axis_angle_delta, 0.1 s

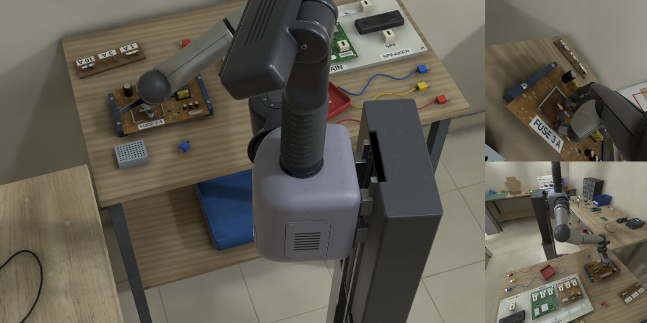R 343 -464 23, 0 0 -100, 24 -97 0, 7, tips 14 26 90, 15 53 92, 6 37 56, -8 35 49. Base. Camera 161 721 1365, -2 -61 -80, -100 5 -2

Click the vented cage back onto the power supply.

position: 0.0 0.0 0.0; gripper: 0.8; thumb: 0.0 0.0 0.0; index: 0.0 0.1 0.0; middle: 0.0 0.0 0.4; ring: 0.0 -0.1 0.4
